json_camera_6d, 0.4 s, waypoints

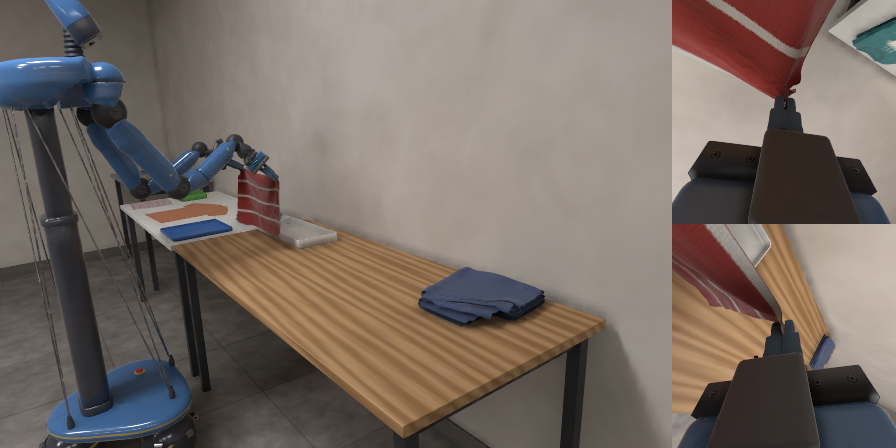R -265 -203 2060, 74 64 23, 67 -73 -12, 5. L -476 -284 2360, 74 29 60, -65 8 76, 2. Base. Camera 628, -5 -97 -24
{"right": {"position": [-0.265, -0.203, 2.060], "rotation": [-0.093, -0.239, 0.967, 0.668, -0.735, -0.117], "gripper": 0.005}, "left": {"position": [-0.476, -0.284, 2.360], "rotation": [-0.178, 0.953, -0.247, -0.648, 0.076, 0.758], "gripper": 0.002}, "base": [0.000, 0.000, 0.000]}

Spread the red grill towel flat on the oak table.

{"right": {"position": [-0.239, -0.209, 2.075], "rotation": [-0.101, -0.238, 0.966, 0.668, -0.736, -0.111], "gripper": 0.000}, "left": {"position": [-0.451, -0.289, 2.374], "rotation": [-0.173, 0.954, -0.246, -0.650, 0.077, 0.756], "gripper": 0.000}, "base": [-0.028, 0.003, -0.001]}
